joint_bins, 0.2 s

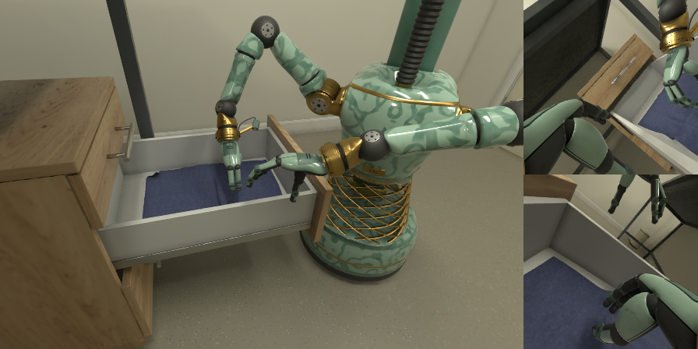R joints 162 40 -39 115 50 -35 -124, 325 -316 374, 0 14 -99, 87 49 7, 26, tips 13 20 105, 18 58 106, 4 59 105. L joints 117 2 65 88 55 14 -110, 421 -171 483, 22 -40 -89, -43 78 -45, 81, tips 13 10 103, 18 -89 104, 3 -89 105. Torso joints 128. Camera 804 -10 820, -73 -36 -59, -47 88 4

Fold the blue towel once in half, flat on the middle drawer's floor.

132 122 114 132 182 144 109 83 128 128 128 128 128 128 128 128 128 129 128 128 128 129 127 128 255 128 128 128 128 128 128 128 128 128 127
